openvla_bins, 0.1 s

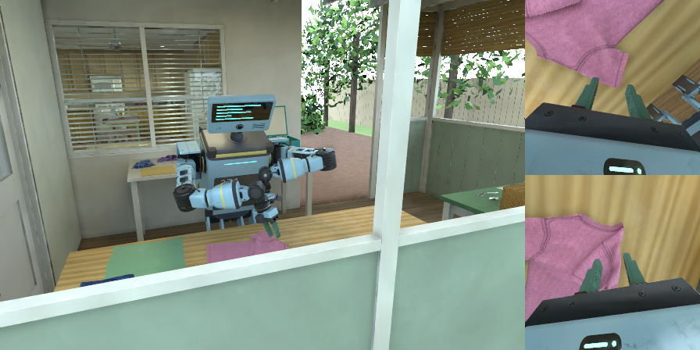R 50 254 1482, 36 91 23, 62 -4 -79, 39. L -5 201 1693, -8 98 16, -71 -17 68, 49. Base. Camera 1547, -2 -96 -26

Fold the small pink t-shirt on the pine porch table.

124 130 130 128 122 128 90 128 128 128 128 128 128 113 128 128 128
